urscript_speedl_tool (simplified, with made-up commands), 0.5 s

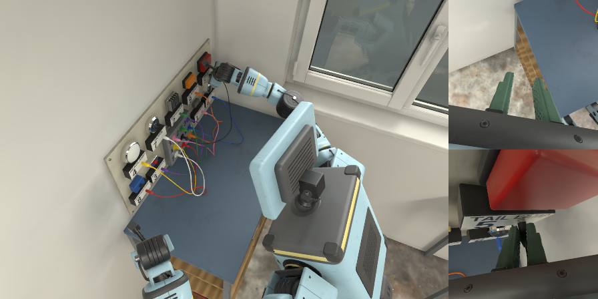R -47 989 1264, -30 62 72, 33 -64 69, 11. L -213 967 371, -22 91 36, 86 1 51, 28. Base. Camera 1279, 1 78 63, 100 -1 0

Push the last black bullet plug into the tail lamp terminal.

right: speedl(in_tool([-0.009, 0.000, -0.005, 0.00, 0.00, 0.00]), a=5)
right: rq_move(255)
left: speedl(in_tool([0.000, 0.000, 0.000, 0.00, 0.00, 0.00]), a=5)
left: rq_move(190)
set_base([0.000, 0.000, 0.000])
